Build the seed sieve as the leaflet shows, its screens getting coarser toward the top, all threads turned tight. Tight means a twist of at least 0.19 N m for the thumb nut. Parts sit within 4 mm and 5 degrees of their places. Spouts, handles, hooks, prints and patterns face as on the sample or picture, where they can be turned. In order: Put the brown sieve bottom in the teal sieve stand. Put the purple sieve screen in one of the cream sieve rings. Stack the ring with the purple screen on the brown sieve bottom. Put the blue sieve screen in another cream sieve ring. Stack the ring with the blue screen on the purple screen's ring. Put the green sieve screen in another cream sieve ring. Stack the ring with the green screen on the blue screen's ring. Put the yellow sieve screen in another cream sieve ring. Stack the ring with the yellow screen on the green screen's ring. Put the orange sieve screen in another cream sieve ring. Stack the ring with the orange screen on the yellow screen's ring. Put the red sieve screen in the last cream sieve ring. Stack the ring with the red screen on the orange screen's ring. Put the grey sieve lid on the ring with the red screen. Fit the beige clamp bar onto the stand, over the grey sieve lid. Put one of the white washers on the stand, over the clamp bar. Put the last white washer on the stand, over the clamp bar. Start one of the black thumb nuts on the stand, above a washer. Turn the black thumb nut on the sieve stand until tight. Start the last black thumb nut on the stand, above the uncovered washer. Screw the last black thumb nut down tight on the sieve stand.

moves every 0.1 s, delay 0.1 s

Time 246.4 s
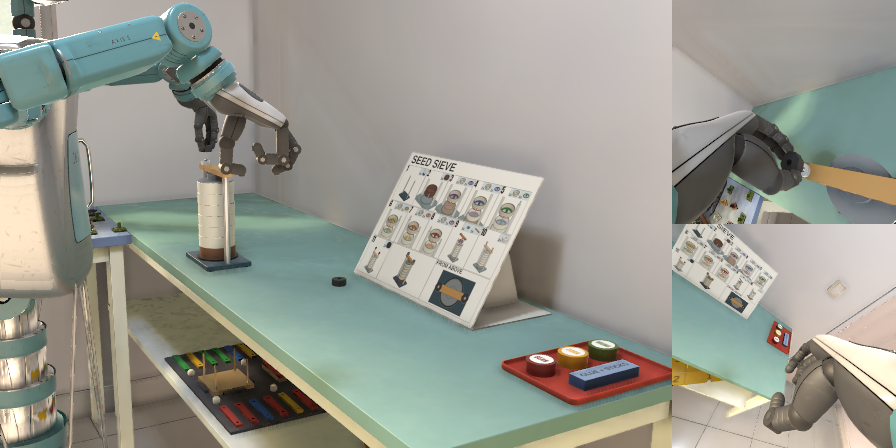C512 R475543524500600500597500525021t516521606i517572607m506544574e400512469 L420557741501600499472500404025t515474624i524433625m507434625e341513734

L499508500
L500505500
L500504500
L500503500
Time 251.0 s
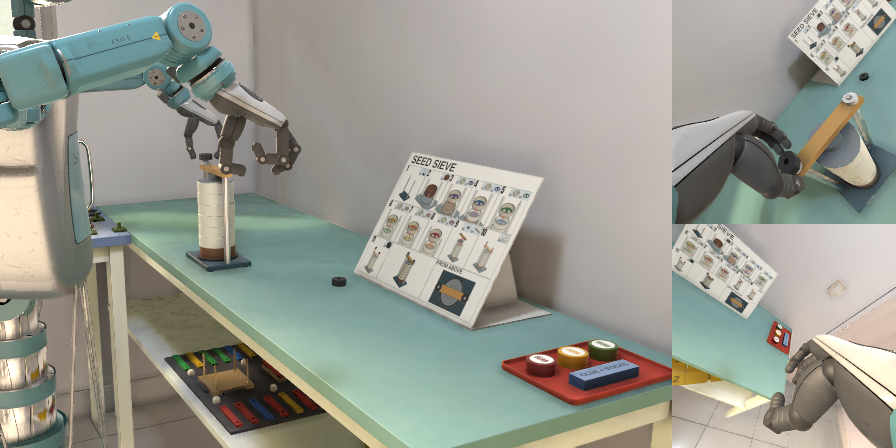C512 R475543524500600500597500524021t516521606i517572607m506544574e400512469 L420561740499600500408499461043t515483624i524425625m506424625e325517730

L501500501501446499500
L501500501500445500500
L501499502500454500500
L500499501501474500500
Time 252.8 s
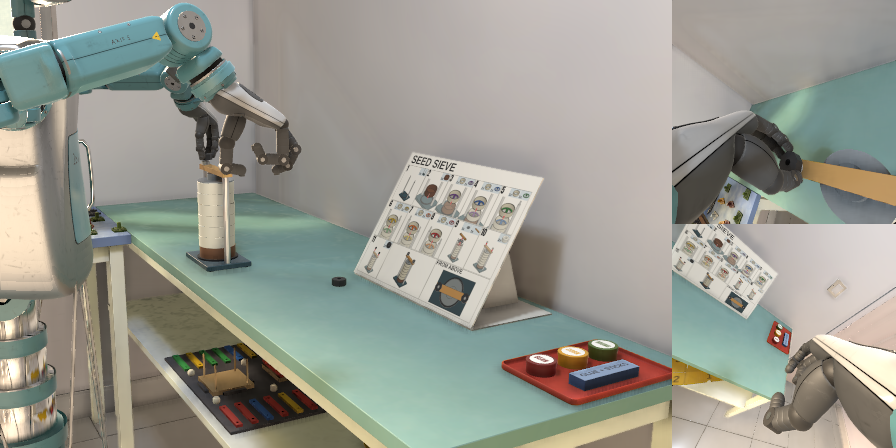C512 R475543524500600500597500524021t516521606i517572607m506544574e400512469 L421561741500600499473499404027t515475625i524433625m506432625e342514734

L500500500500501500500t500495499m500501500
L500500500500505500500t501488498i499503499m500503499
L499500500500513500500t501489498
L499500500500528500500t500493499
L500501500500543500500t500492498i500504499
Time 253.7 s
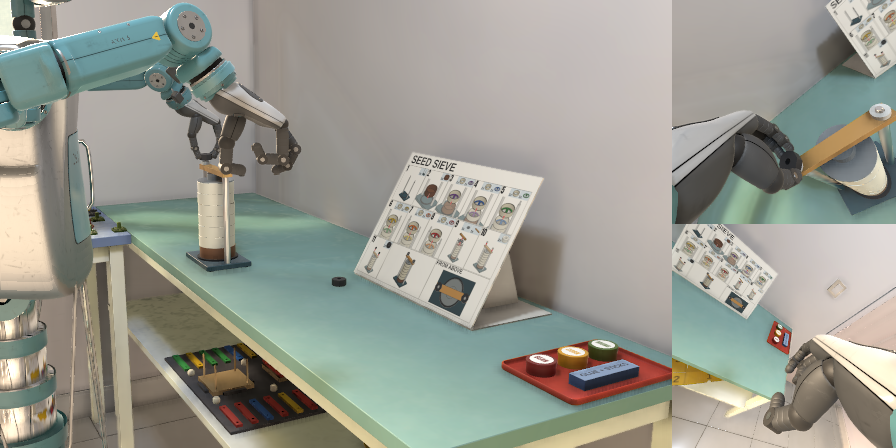C512 R475543524500600501597500525021t516521606i517572607m506544574e400512469 L420561741498600500410499456025t516473624i524434625m506432625e326515730

L499500501500548499500t499488497i499507498m500507498
L499500501500549500500
L500500501500550500500
L500500501500551500500
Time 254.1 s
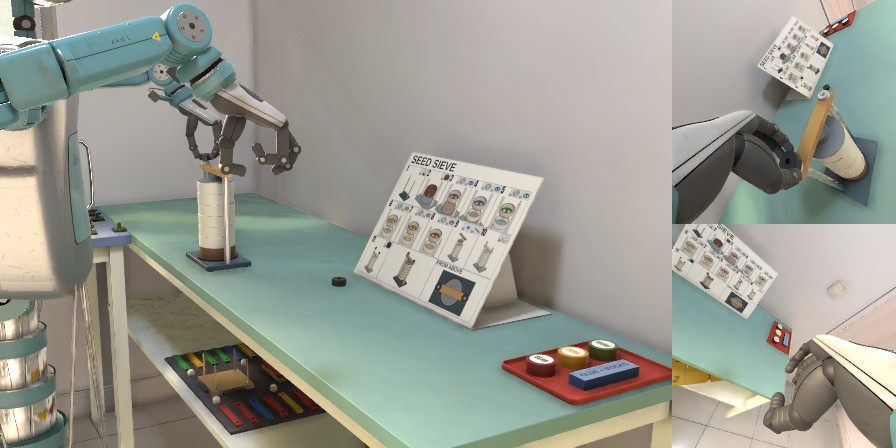C512 R475543524500600501597500524021t516521606i517572607m506544574e400512469 L420561741499600501401499515025t516473624i524434625m506432625e328515731

L500500501500552500500
L500500501500553500500
L500500501500552500500
L500500501500552501500e552493502
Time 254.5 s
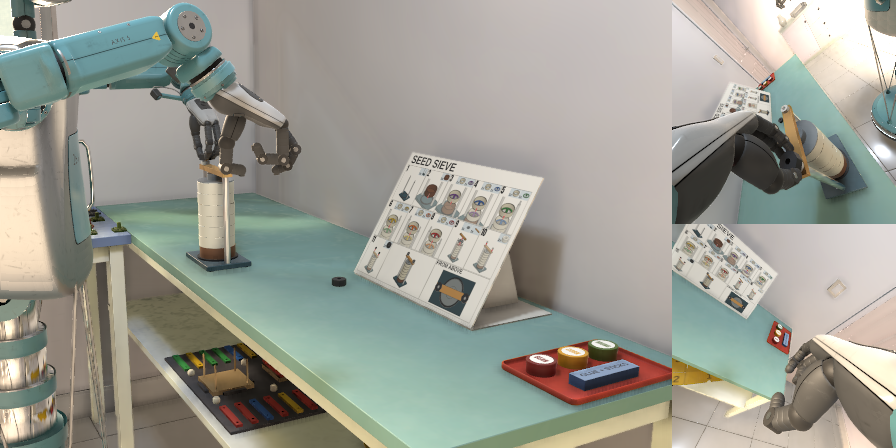C512 R475543524500600500597500524021t516521606i517572607m506544574e400512469 L420561741501600501445500583025t516473624i524434625m506432625e348514735

L500500501501552501500
L500500501501552501500
L500500500500537501500
L500500500500517501500
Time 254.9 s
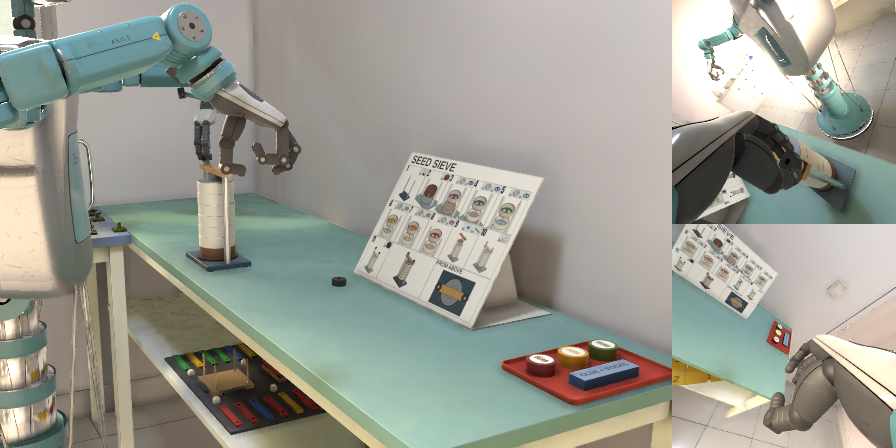C512 R475543524500600500597500524021t516521606i517572607m506544574e400511469 L420561741501600500514500599024t516473624i524434625m507432625e366512733

L500500500501505501500
Lt499491498i499505499m500506498
Lt499493498m500505498
Lt499495499i499503499m500503499
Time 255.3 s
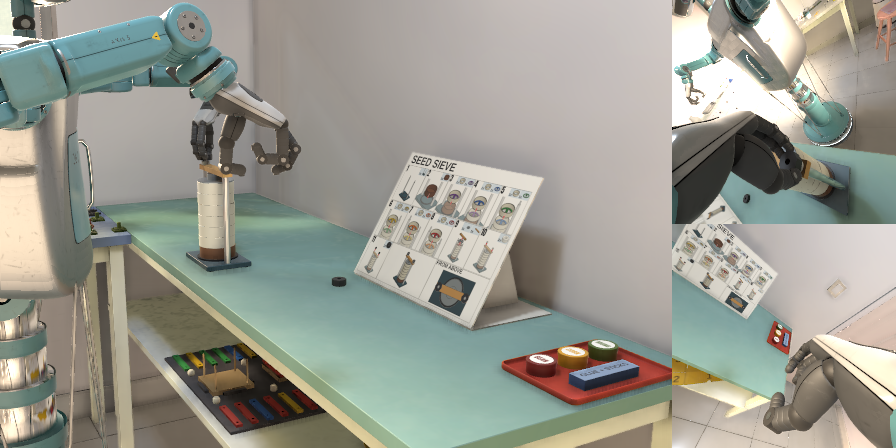C512 R475543524500600500597500525021t516521606i517572607m506544574e400511469 L420561741501600500522499598025t516473624i524434625m507432625e367512733

Lt500499500i500501500m500501500
L500501500t500501500i500499500m500499500
Li500499500m500498500
L500501501500496500500t500501500i500498500m500498500
L500501500500483500500t500502500i500497500m500497500
L500500499500469500500t500507500i500492500m500494500
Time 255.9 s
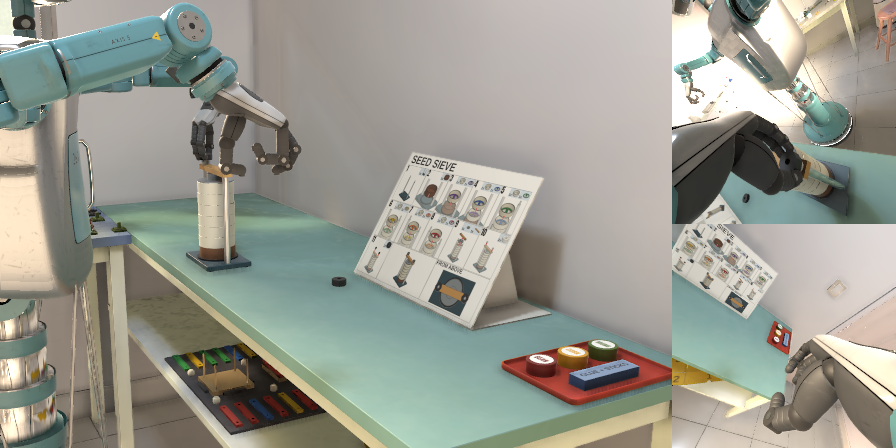C512 R475543524500600500597500525021t516521606i517572607m506544574e400511469 L420562741500600501520499598029t516475624i524432625m507430625e367512733

L499500499500459500500i500492500m500494500
L499500499500453500500i500494500
L500500499500450500500
L500500499500449499500i499500500
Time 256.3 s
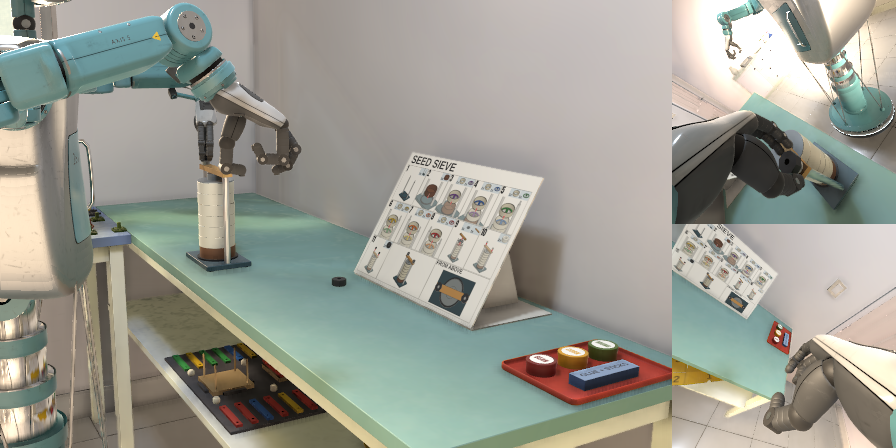C512 R475543524500600500597500525021t516521606i517572607m506544574e400511469 L420562741499600501458498591042t515481624i524424625m507424625e347514735

L501499499500449499500
Re500499500 L500499500499450499500e459506492
L501500500499450499500
L501500499500450499500
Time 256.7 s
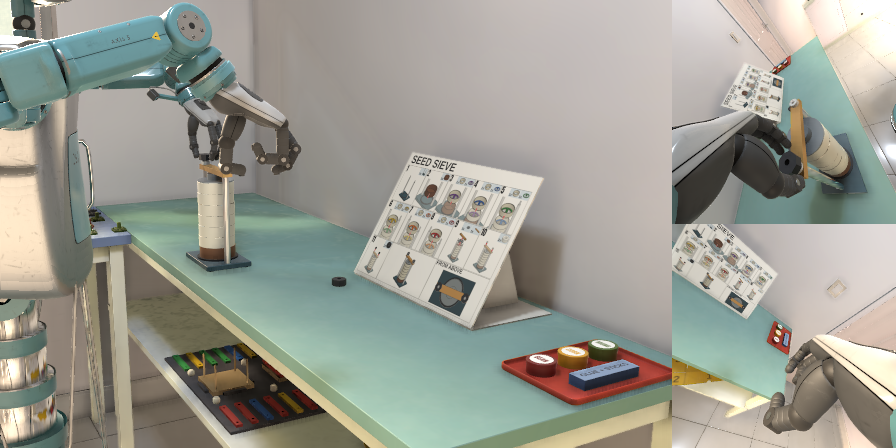C512 R475543524500600500597500525021t516521606i517572607m506544574e400511469 L420562741499600501408499540043t515482624i524424625m507424625e330515731

L501500499500451500500
L501499499499451500500e491501497
L501500500500451499500
L501500501500451499500
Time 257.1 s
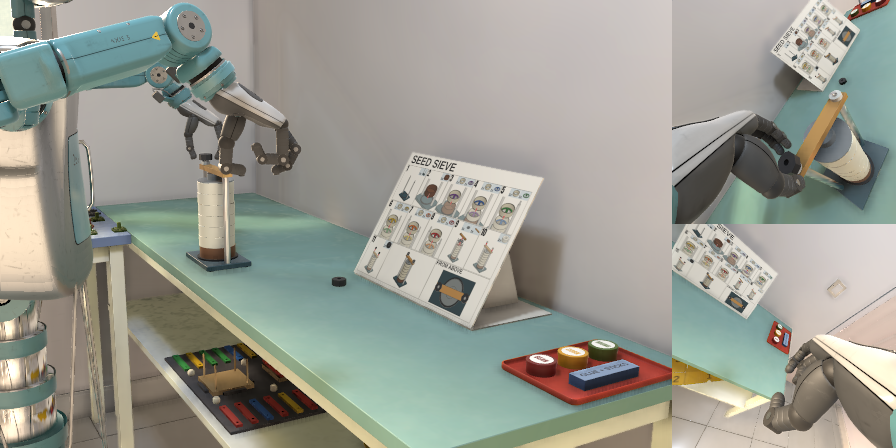C512 R475543524500600500597500524021t516521606i517572607m506544574e400511469 L420562740498600500402498479043t515482624i523424625m507424625e326515730

L501499502500451499500
L501499502500449500500
L501500501500449500500
L501500501500452500500e543496509
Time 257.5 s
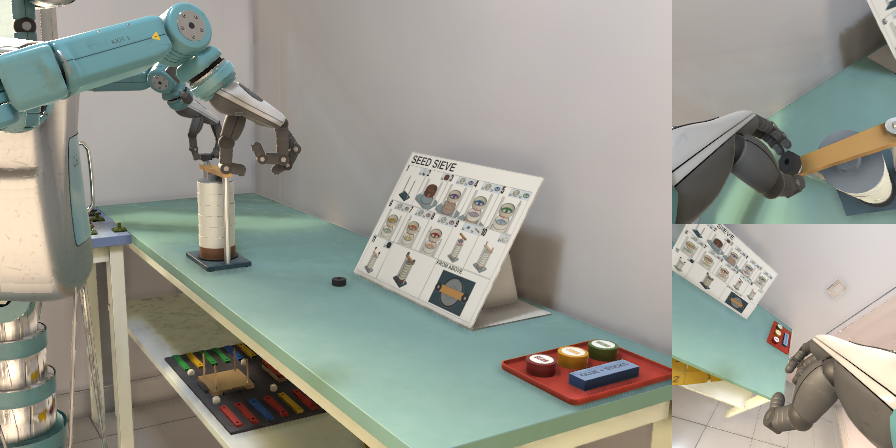C512 R475543524500600500597500524021t516521606i517572607m506544574e400512469 L421561741499600499440499420043t515482624i523424625m507424625e333515732

L500500501501469500500
L500500500
L499501500500498501500
L500500500
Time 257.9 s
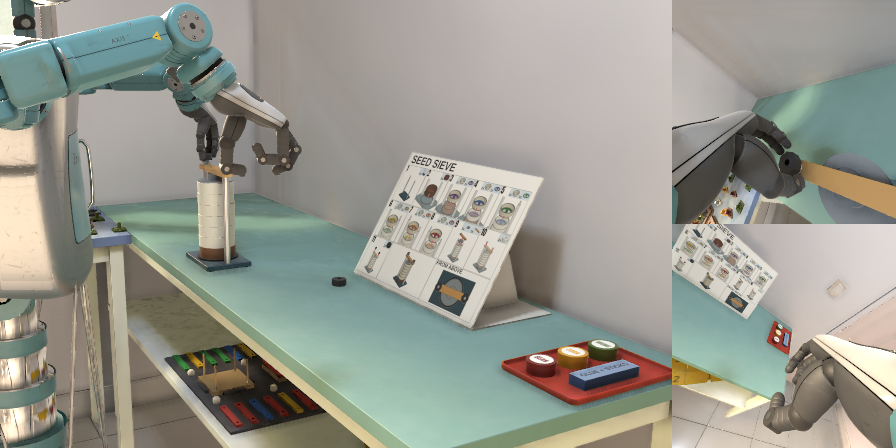C512 R475543524500600500597500525021t516521606i517572607m506544574e400511469 L421561741500600500481500402043t516482624i523424625m507424625e345514734

hold
L500500500t500495500i500505500m500505500
L499499501499500500500
L498499502m500505500
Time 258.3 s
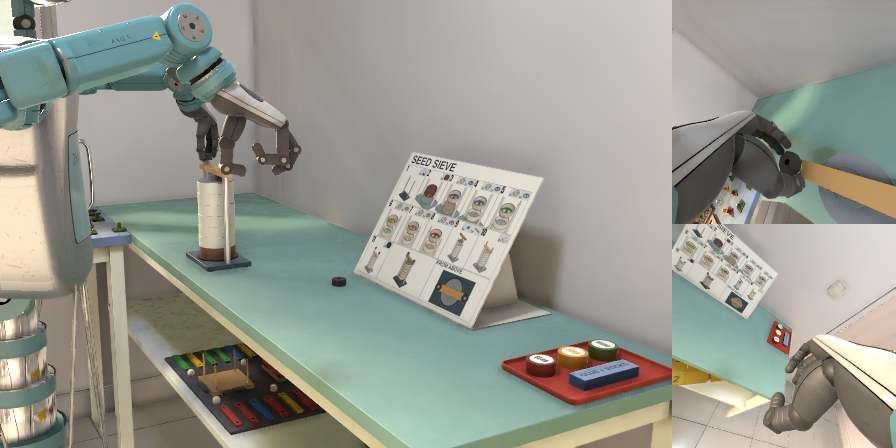C512 R475543524500600500597500525021t516521606i517572607m506544574e400511469 L421561741499600500481500402039t516480624i523426625m507426625e345514734

Lt499496500i500505500m500505500
Lt499497500m500505500
Lt500497500i500505500m500505500
L500501500t500496500i500505500m500505500
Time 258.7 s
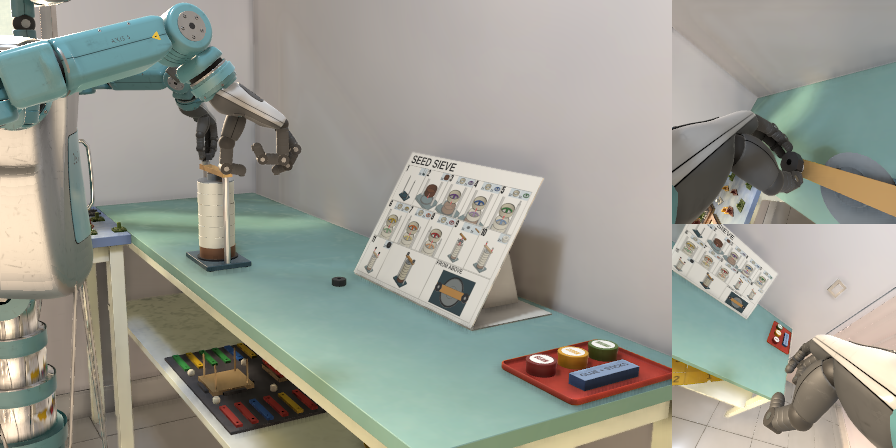C512 R475543524500600500597500524021t516521606i517572607m506544574e400511469 L420561741500600499481499402029t515476624i523432625m507432625e344514734

Lt500501500i500502500m500501500
Lt500496499m500502499
Lt501490498i500503499m500504498
L500500499500503500500t501486496i499505498m499506497
L500500499500508499500t501487497
L500500500500521499500t501487497i499507498m499507498
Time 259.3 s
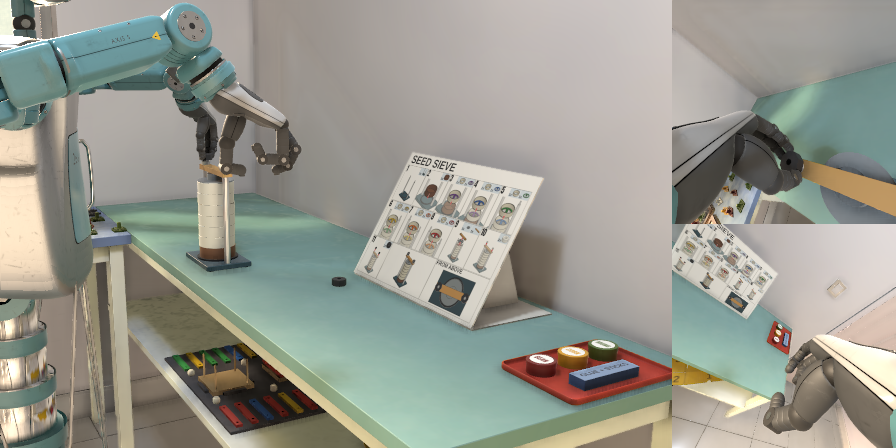C512 R475543524500600500597500525021t516521606i517572607m506544574e400511469 L420561741500600499478499402025t515474624i524433625m506434625e343514734

L500500500500537500500m500507498
Re500499500 L500500500500549500500e461505491
L500500500500553500500
L500500500500552500500
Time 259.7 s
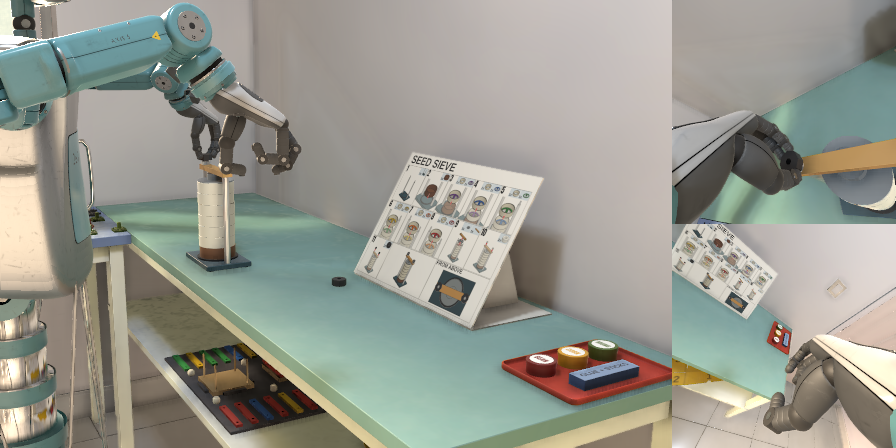C512 R475543524500600500597500525021t516521606i517572607m506544574e400511469 L420561741499600499430499428025t515474624i524433625m506434625e329515731

L499500500500550500500
L499500500500549499500
L499500500499548499500
L499500500500549500500
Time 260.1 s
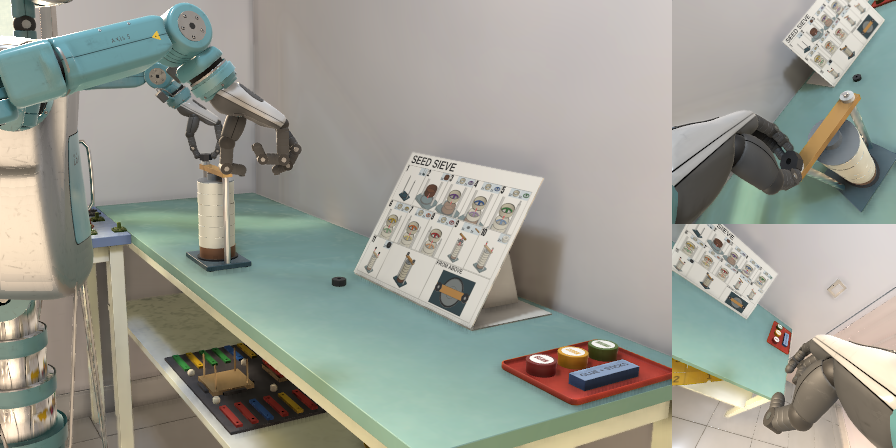C512 R475543524500600501597500524021t516521606i517572607m506544574e400511469 L420561741499600500400499492025t515473624i524433625m506434625e326515730

L499500500500551500500
L499500500500553501500
L499500500500554501500
L499500500500554500500t500489497
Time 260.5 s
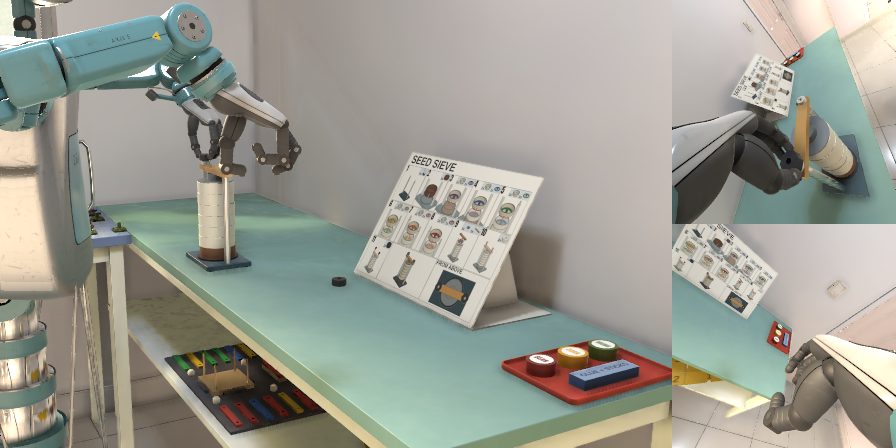C512 R475543524500600500597500524021t516521606i517572607m506544574e400511469 L420561741499600501421499561025t516473624i524433625m506433625e340514734

Re500501500 L499500500500553500500e551493504
L499500500500553500500
L499500501501553500500
L499501500501549501500
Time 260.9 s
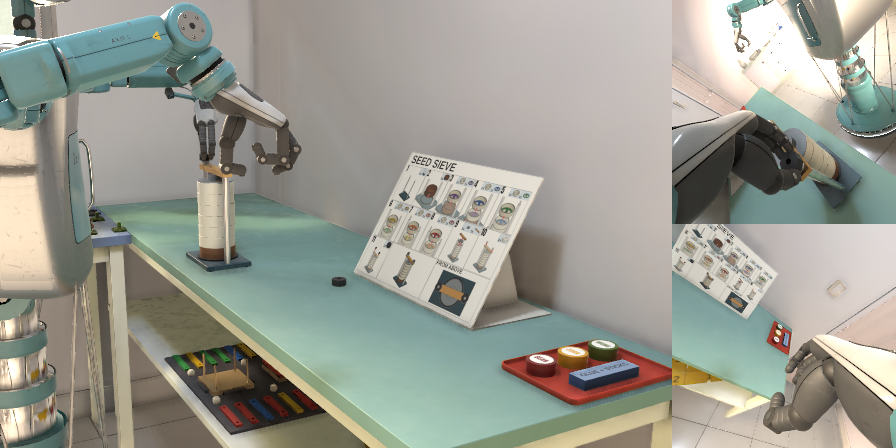C512 R475543524500600500597500525021t516521606i517572607m506544574e400511469 L420561741501600500485500599025t515473624i524433625m506433625e361512734

L499500500501530501500
hold
L499500501500501500500
hold
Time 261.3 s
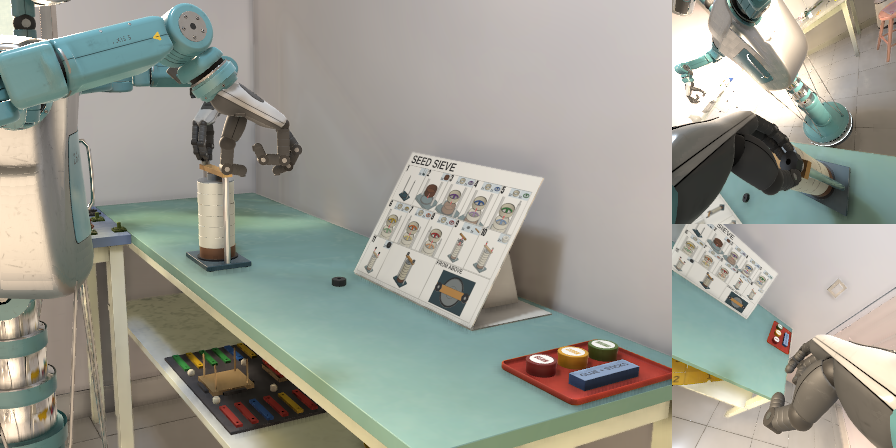C512 R475543524500600500597500525021t516521606i517572607m506544574e400511469 L420561741500600501521499598025t514474624i524434625m506434625e367512733

hold
Lt501495499i499503499m500503499
L499501501t500501500i500499500m500499500
hold
Lt500502500i500498500m500499500
L500501500500491500500t500502500i500498500m500498500
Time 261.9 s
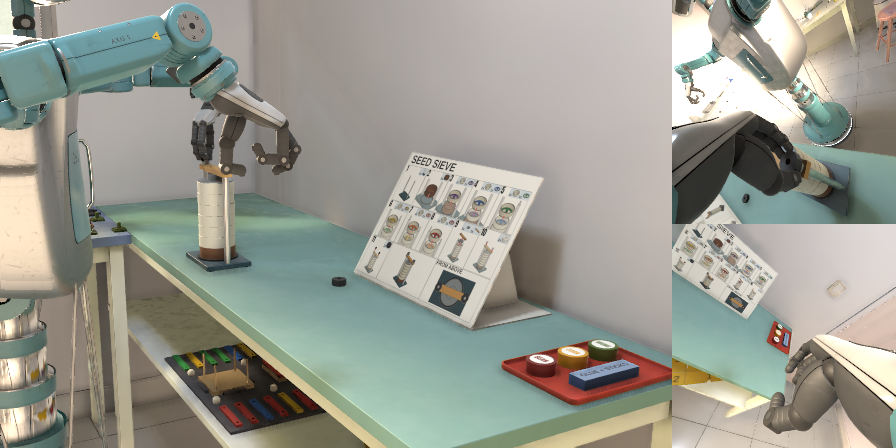C512 R475543524500600500597500525021t516521606i517572607m506544574e400511469 L420561741500600500521500598028t514475624i524432625m506432625e367512733

L500501500500478500500t500504500i500497500m500497500
L500500499500463500500t501506500i500494500m500491500
L500500499500452500500i500494500m500493500
L500499499500445500500t501504500
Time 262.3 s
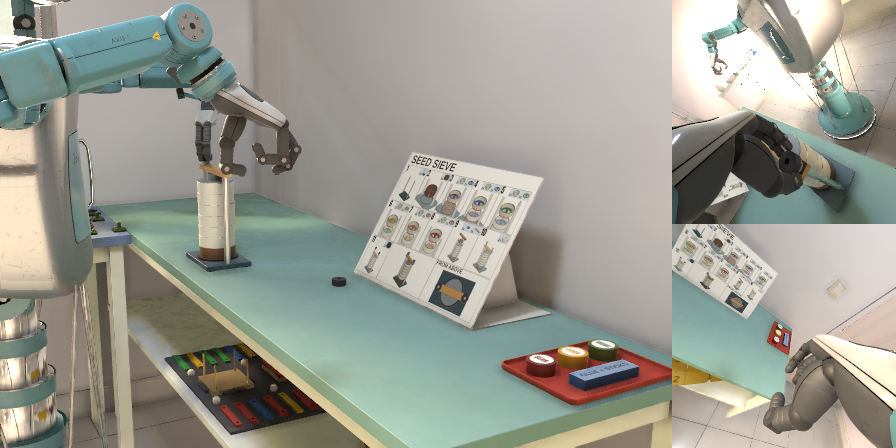C512 R475543524500600500597500525021t516521606i517572607m506544574e400511469 L420562741499600501474499597040t515480624i524426625m506425625e355513735

L500499499500443499500m500499500
L501499499500442499500
Re500500499 L501499499500443499500e453507491
L502499499500445499500
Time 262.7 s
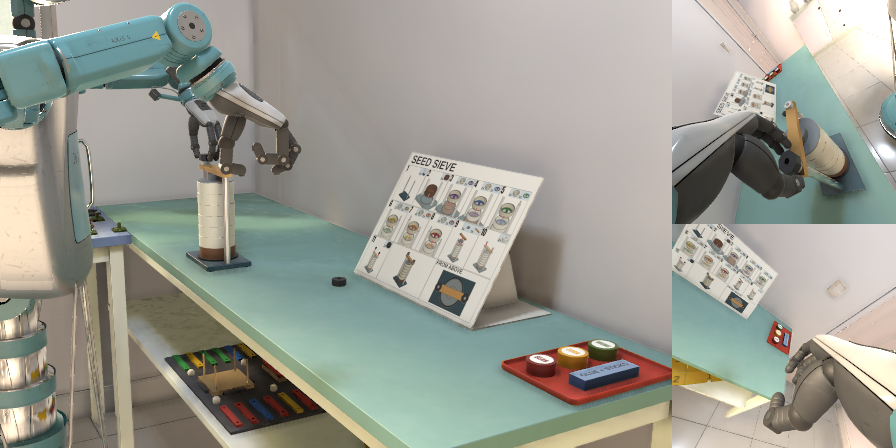C512 R475543524500600500597500525021t516521606i517572607m506544574e400511469 L420562741498600501411498546043t515482624i524424625m506424625e334514732

L502499499500449498500
L501499499499452499500
L501500500499452499500
L501500500500452499500
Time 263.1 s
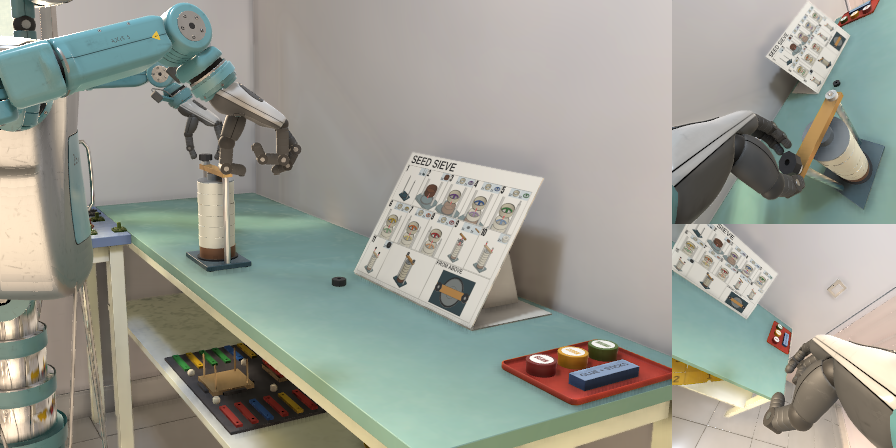C512 R475543524500600500597500524021t516521606i517572607m506544574e400511469 L421562740499600500401499486043t515482624i524424625m506424625e326515730

L501500501500450500500
L501499501500447500500
L501499501500445500500
L501500501500444500500
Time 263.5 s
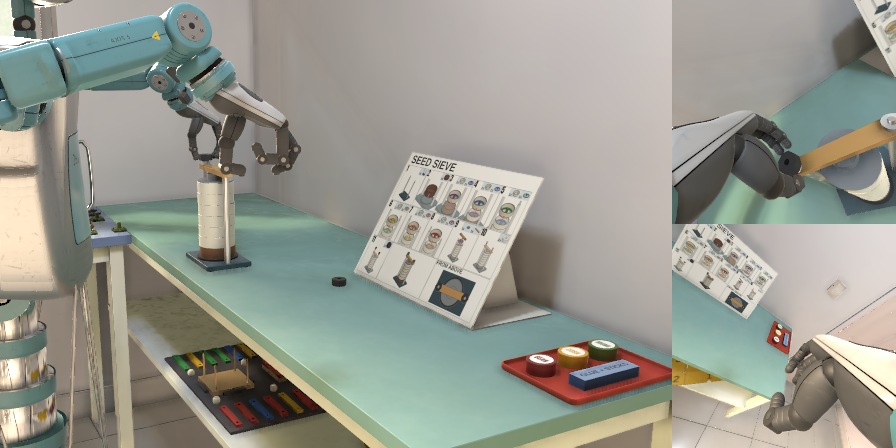C512 R475543524500600500597500524021t516521606i517572607m506544574e400511469 L421561741499600499444499417043t515482624i524424625m506424625e334514733

L500500501501459500500
L500500501501480500500
hold
hold
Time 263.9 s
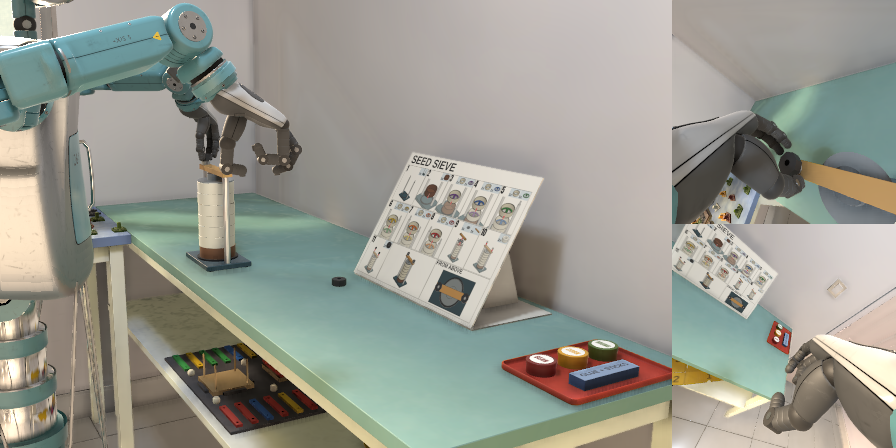C512 R475543524500600500597500525021t516521606i517572607m506544574e400511469 L421561741500600500478500402043t515482624i524424625m506424625e344514734

hold
hold
L499499500t500499500i500501500m500501500
Lt500495500i500505500m500505500
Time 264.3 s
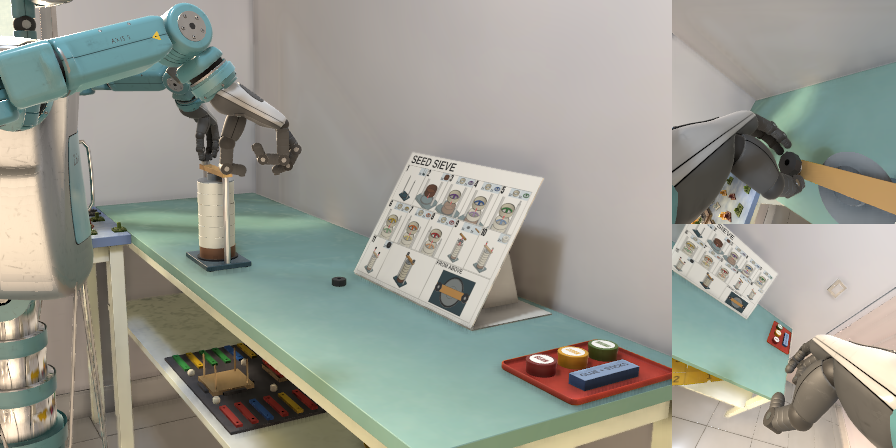C512 R475543524500600500597500525021t516521606i517572607m506544574e400511469 L421561741500600499478499402043t515482624i524424625m506424625e344514734

L499499501
Li500505500m500505500
L500501500t500497500i500505500m500505500
Lt500497500i500504500m500505500
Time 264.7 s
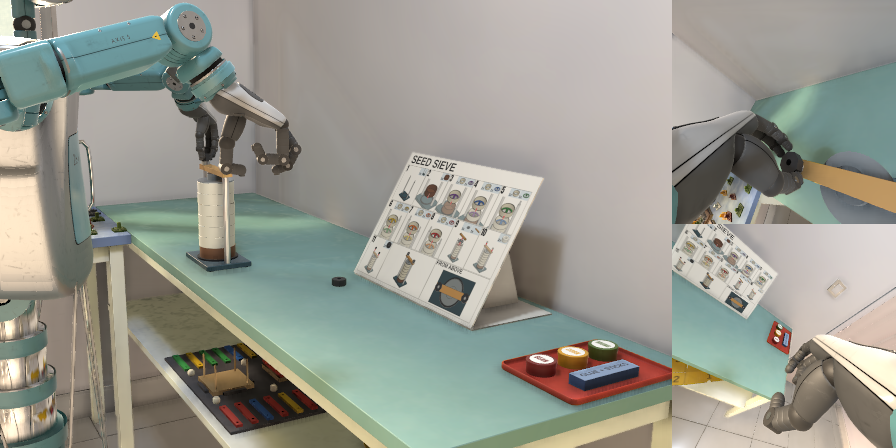C512 R475543524500600500597500524021t516521606i517572607m506544574e400511469 L420561741500600499478499402032t515477624i524430625m506430625e343514734

Li500505500m500505500
L500500500501501500500t500497500i500505500m500505500
L500500500501506500500t500501500i499500500m500501499
L500500499500513500500t500496499i499501499m500502498
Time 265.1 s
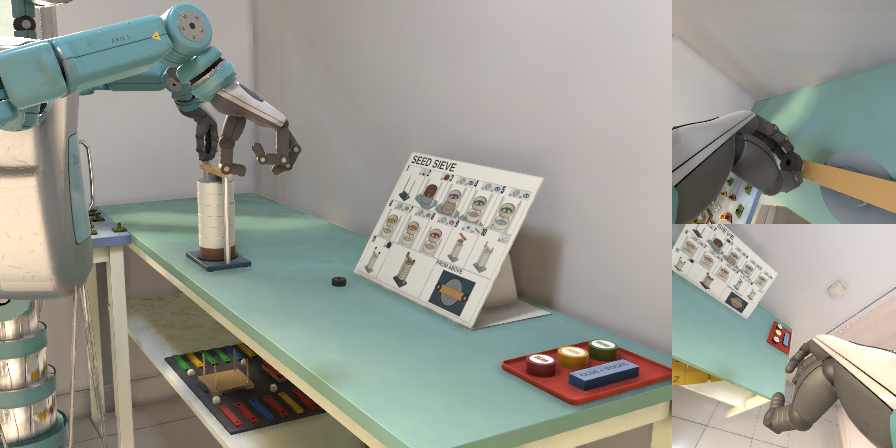C512 R475543524500600500597500525021t516521606i517572607m506544574e400511469 L421561741500600500475500403027t515476624i524434626m506433626e342514734

L499500499499529501500t501491498i499503499m500504498
L499500499500544500500t501487497i500506498m500506498
L499500499500551500500t501489498
L499500500500552500500t500490498i499507499m500507498
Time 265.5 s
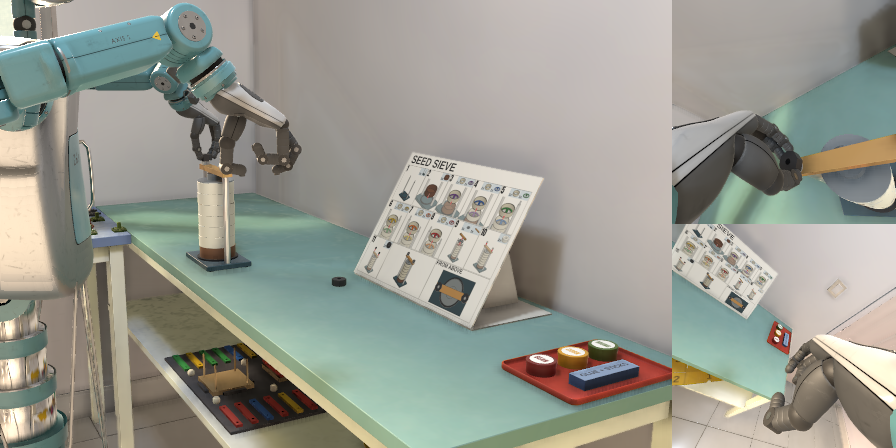C512 R475543524500600501597500525021t516521606i517572607m506544574e400511469 L420562741499600500428499431025t516473624i524433625m506433625e330513731

L500500500500550499500e479500493
L499500500500547499500
L499500500499546500500i499506498
L499500500500546500500
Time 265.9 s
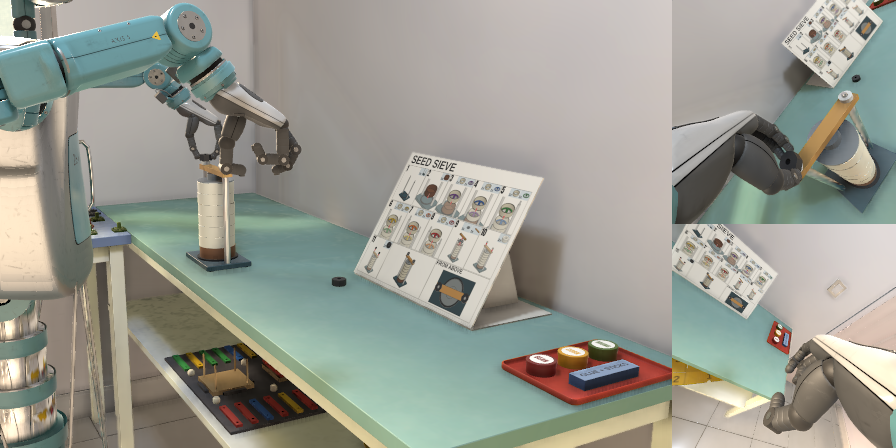C512 R475543524500600500597500524021t516521606i517572607m506544574e400511469 L420562741499600500400499493025t516473624i524434626m506433625e325513730

L499500500500547500500
L499500500500550500500
L499500501500552500500
L499500501500553500500
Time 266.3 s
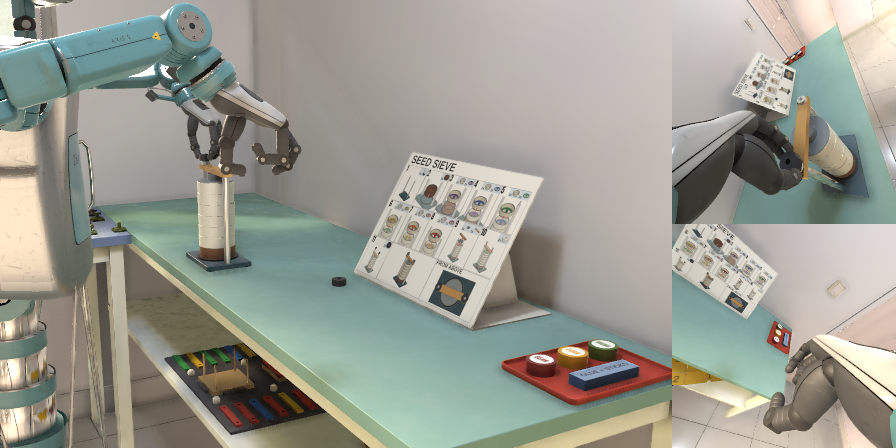C512 R475543524500600500597500524021t516521606i517572607m506544574e400511469 L420562741500600500419500559025t516473624i524433625m506433625e336514733

L499500500500553500500
L499500500501553500500e551499504
L500500501501553500500
L500500501501552500500
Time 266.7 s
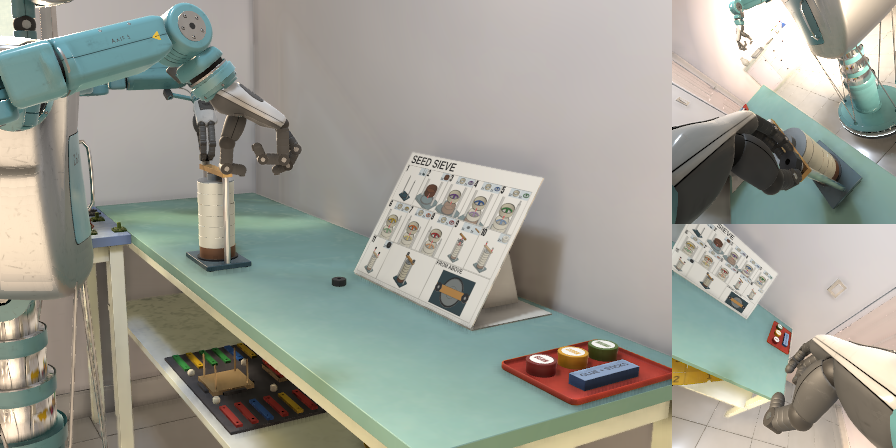C512 R475543524500600500597500525021t516521606i517572607m506544574e400511469 L420562741501600500483500598025t516473624i524434625m506433625e357514735

L499500500500543501500
L499499500500523501500
hold
hold
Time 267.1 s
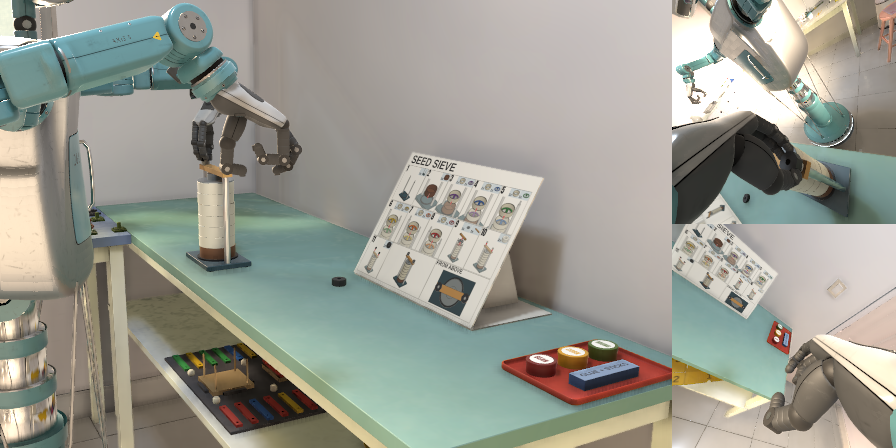C512 R475543524500600500597500525021t516521606i517572607m506544574e400511469 L420562741500600500521500598025t516474624i523434625m506433625e367514733

hold
L500500501500500500500t499492498i500504499m500505498
L500501501t500497499i500502499m500502499
Lt500501500i500499500m500499500
L500501500500498500500t500501500m500499500
